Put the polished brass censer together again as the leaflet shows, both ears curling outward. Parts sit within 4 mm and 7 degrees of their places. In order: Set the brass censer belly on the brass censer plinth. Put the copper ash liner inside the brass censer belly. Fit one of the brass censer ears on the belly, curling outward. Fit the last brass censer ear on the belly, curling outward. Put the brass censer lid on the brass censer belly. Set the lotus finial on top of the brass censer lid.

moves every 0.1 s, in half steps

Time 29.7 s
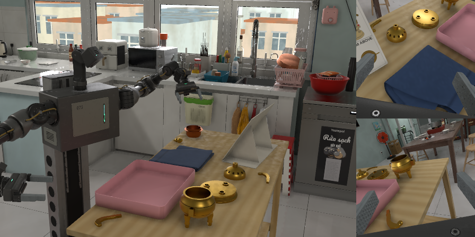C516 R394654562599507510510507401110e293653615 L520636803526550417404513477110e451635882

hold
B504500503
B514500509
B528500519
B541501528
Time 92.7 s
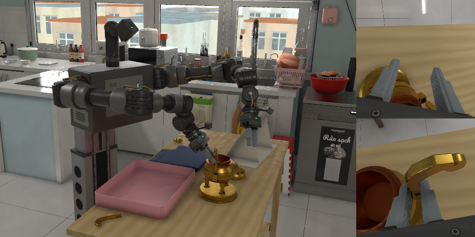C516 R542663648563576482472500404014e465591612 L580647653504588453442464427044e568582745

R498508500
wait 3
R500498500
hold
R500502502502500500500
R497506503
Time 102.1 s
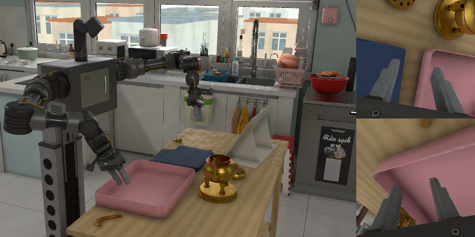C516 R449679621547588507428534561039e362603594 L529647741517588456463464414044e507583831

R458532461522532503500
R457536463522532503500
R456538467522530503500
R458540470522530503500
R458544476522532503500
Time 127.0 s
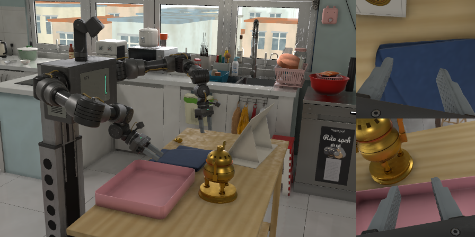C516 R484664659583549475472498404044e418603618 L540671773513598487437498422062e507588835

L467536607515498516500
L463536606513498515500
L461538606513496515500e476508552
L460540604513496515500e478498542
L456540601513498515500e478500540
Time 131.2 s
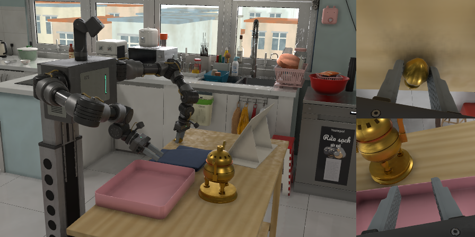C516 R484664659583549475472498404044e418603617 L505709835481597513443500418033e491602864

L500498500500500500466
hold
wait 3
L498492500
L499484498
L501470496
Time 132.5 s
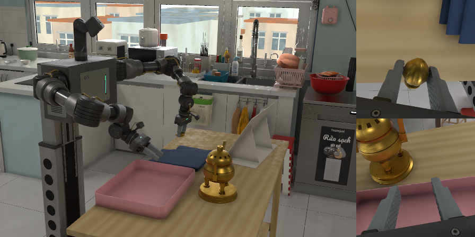C516 R484664659583549475472498404044e418603617 L508695822489599507440499420033e490597865

L529458394481506483500
L530460390479506483500
L528460387479506483500
L528462387482508481500
L528462387482508481500
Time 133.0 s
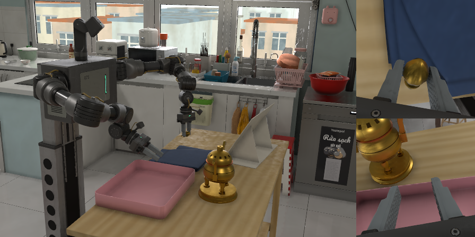C516 R484664659583549475472498404044e418603617 L516685793505599490435496424033e496595856

L530462388479506483500
L528462387479506483500e526486451
L528464389481506483500e527486447
L528464387482508481500e527490445
L528464387482508481500e526496442
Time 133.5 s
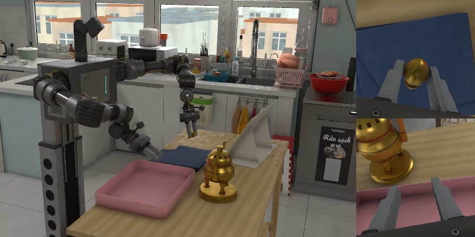C516 R484664659583549475472498404044e419603618 L524675764519594473429494429033e504592842

L528462387480506481500e524496442
L528462387479506483500e519494445
L528462389479506483500
L527464391482508481500
L528462389482508481500
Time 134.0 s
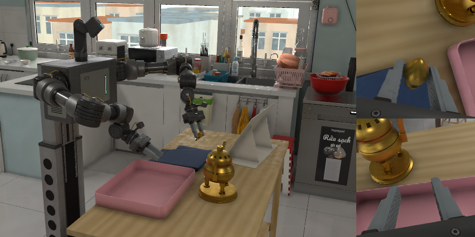C516 R484664659583549475472498404044e419603618 L531666735531584456424494435033e509591827

L528462389480506481500
L528460389479506483500
L527460391481506483500
L527458391482506481500
L527458391480506481500e504506437
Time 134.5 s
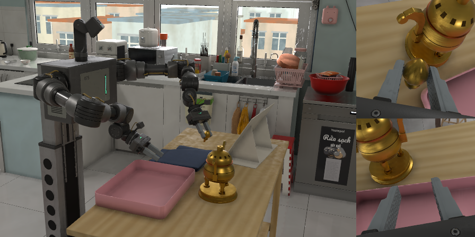C516 R484664659583549475472498404044e419603618 L538656706540570441420496440033e512593810

L527456391480506481500e503504435
L527456393480506481500
L526456397482506481500
L525456403481506483500
L522460415483506486500
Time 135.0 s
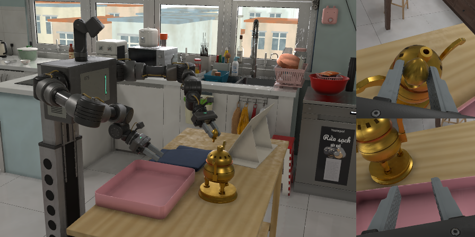C516 R484664659583549475472498404044e418603618 L545645679546553428416498445033e512595792

L520464424485506486500
L516470438489504487500
L512478447490502489500
L508494465494502492500
L507510479495502495500
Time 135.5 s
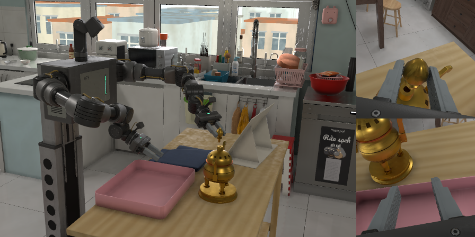C516 R484664659583549475472498404044e419603618 L548640665547543423415502448033e510597781

L504516493
L502514500
L500506502
hold
hold
hold
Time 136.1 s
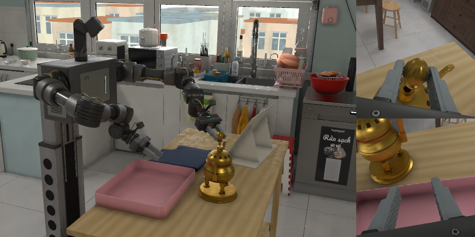C516 R484664659583549475472498404044e418603618 L548643664548542422414502448033e510600780

L503500503
L505502505
L505504505
L501506502
L500510502
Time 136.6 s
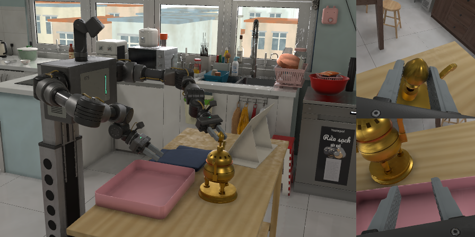C516 R484664659583549475472498404044e418603618 L549644665547542422414502448033e510601781

L498516501
L500518500
L500518500
L500514500
L500510502
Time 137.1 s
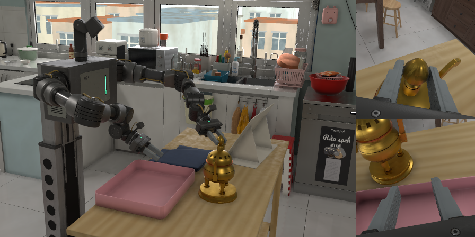C516 R484664659583549475472498404044e418603618 L549648665547542422414502448033e509604780

hold
hold
L500500500500500500523
hold
hold
hold
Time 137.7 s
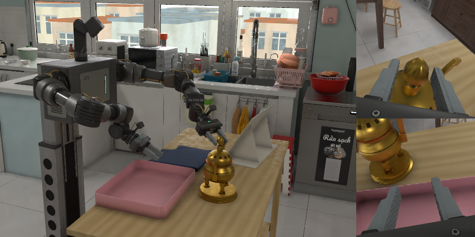C516 R484664659583549475472498404044e418603618 L549649665547542422414501448052e509604781

hold
hold
L498498501
L494494507
L491488514
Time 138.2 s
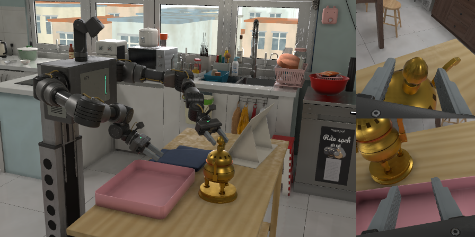C516 R484664659583549475472498404044e418603618 L549648666548542422414502448056e510604781

L484478525
L477468536500500500540e509470539
L472456549500500500540
L464448557500500500540
L460442567502500500540
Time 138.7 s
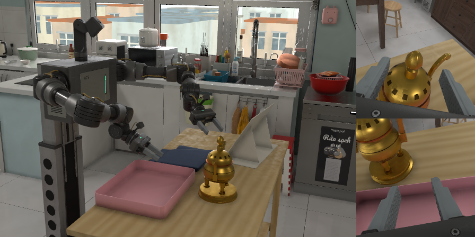C516 R484664659583549475472498404044e418603617 L542638677548541423415502448077e512597793

L459440569502500500540
L467448556
L474464539
L485482519
L497492505
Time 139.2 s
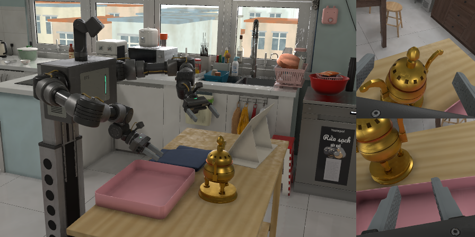C516 R484664659583549475472498404044e418603617 L535628688548542423415502448110e512589805

L500500500
hold
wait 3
L500500502
hold
hold
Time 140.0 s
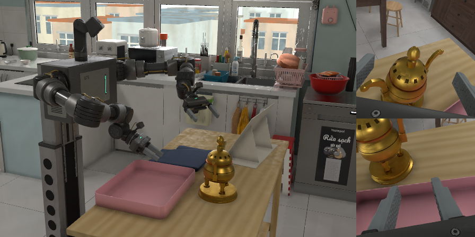C516 R484664659583549475472498404044e418603617 L535628689548542423415502448110e512589805

hold
hold
hold
hold
hold
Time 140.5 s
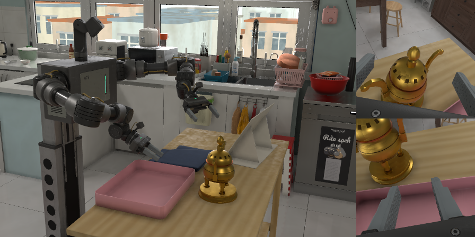C516 R484664659583549475472498404044e418603617 L535628689548542423415502448110e512589805

hold
hold
hold
hold
hold
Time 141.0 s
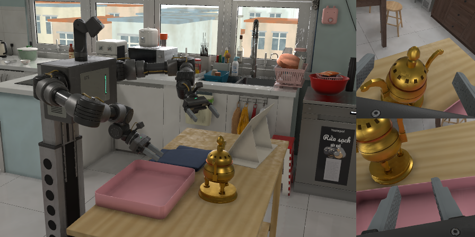C516 R484664659583549475472498404044e418603617 L535628689548542423415502448110e512589805

done
